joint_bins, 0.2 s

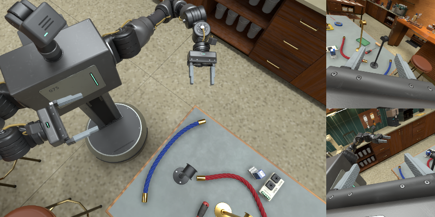R joints 104 42 -65 144 -28 -3 -49, 314 10 577, 1 98 -19, 100 -3 -9, 110. L joints 119 122 -90 138 -38 19 -81, 367 440 455, 83 -52 -21, -51 -86 8, 72. Torso joints 801. Camera 617 95 1169, -30 20 -93, 52 85 1

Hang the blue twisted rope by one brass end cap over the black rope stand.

128 128 128 128 128 128 128 255 125 113 91 125 145 111 105 167 128
